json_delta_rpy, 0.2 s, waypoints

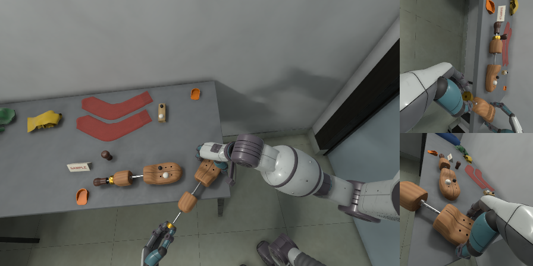R 509 -76 28, 0 0 -100, 97 26 0, 77, tips 22 7 153, 29 104 154, 6 103 155. L 434 206 28, 24 -97 1, -62 -15 77, 26, tips 21 -36 153, 33 -82 154, 9 -83 154. Base. Camera 282 110 813, 41 -27 -87, -67 -74 -8

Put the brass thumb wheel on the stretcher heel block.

{"right": {"position": {"x": 0.3, "y": -0.1, "z": -1.0}, "rotation": {"roll": 0.1, "pitch": 0.0, "yaw": -0.1}, "grip": 0.52, "thumb": {"thumb_x": 1.5, "thumb_y": 31.8, "thumb_z": -2.8}, "index": {"index_x": 0.4, "index_y": -18.7, "index_z": -1.6}, "middle": {"middle_x": 0.5, "middle_y": -11.8, "middle_z": -1.4}}, "left": {"position": {"x": 1.4, "y": -5.5, "z": 0.3}, "grip": 0.09, "thumb": {"thumb_x": 3.0, "thumb_y": -27.0, "thumb_z": -9.1}, "index": {"index_x": -1.8, "index_y": 12.8, "index_z": -3.9}, "middle": {"middle_x": -0.4, "middle_y": 13.8, "middle_z": -5.5}}, "base": {"forward": 0.1, "left": 0.1, "turn_left": 0.0}}
